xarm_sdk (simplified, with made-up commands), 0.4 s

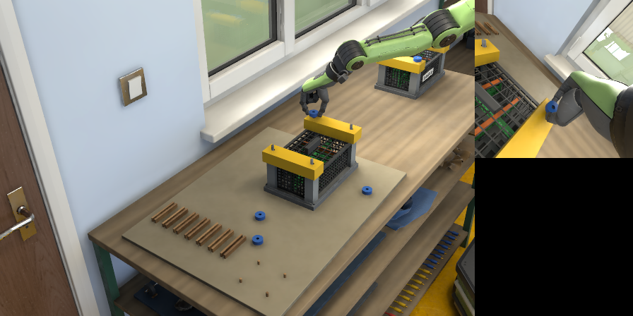R 549 -638 174, 0 0 -100, 27 -96 0, 12, tips 16 28 124, 15 66 125, 7 45 63, -10 43 56. Base. Camera 1855 198 1037, -62 -55 -55, -64 77 -6
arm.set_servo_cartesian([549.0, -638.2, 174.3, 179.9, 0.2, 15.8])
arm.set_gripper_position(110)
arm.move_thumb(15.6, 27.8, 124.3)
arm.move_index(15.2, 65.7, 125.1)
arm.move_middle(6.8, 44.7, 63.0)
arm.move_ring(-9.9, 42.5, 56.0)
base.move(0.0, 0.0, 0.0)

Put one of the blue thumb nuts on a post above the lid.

arm.set_servo_cartesian([549.1, -638.5, 172.0, 179.9, 0.2, 15.8])
arm.set_gripper_position(135)
arm.move_thumb(15.5, 25.4, 124.3)
arm.move_index(15.1, 68.0, 125.1)
arm.move_middle(6.9, 44.7, 62.9)
arm.move_ring(-9.9, 42.6, 55.9)
base.move(-0.1, 0.0, 0.0)
